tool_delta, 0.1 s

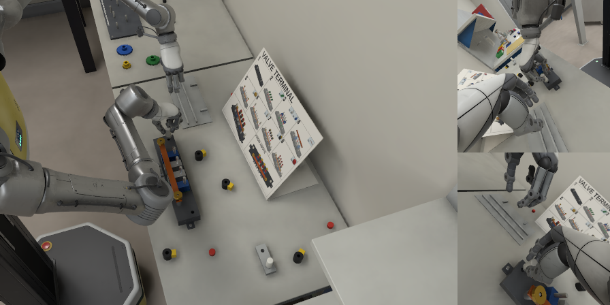R -185 1138 943, -3 100 -4, 83 4 55, 10, tips 16 36 134, 26 60 135, 6 64 135, -11 46 60. L -179 1078 1098, 0 100 1, -32 0 95, 36, tips 14 -25 134, 26 -77 135, 7 -77 135, -11 -43 71. Base. Camera 1221, 2 80 60, 100 -2 0

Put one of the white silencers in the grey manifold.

R500499504500500500490t499514496i499494498m500492496r500499500 L500500500500500500499t500500500m500500500r500500500 B500500500
